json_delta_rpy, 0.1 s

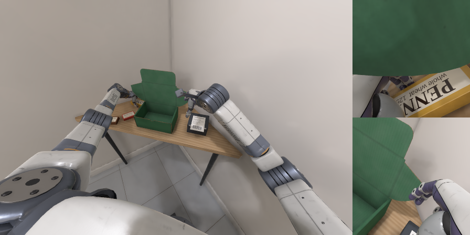R 558 145 219, 13 32 -94, 92 33 23, 84, tips 15 -3 124, 23 96 125, 7 96 125, -10 40 66, -22 39 59. L 696 569 19, 13 -11 -99, -99 3 -14, 53, tips 15 -12 124, 24 -80 125, 6 -81 125, -10 -40 64, -21 -39 57. Base. Head 22 45. Camera 125 30 590, 65 26 -71, 37 -93 0

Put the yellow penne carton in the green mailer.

{"left": {"position": {"x": -0.4, "y": 0.4, "z": 0.6}, "grip": 0.39, "middle": {"middle_x": 0.0, "middle_y": 1.3, "middle_z": -0.1}, "ring": {"ring_x": 0.0, "ring_y": 0.0, "ring_z": -1.3}}}
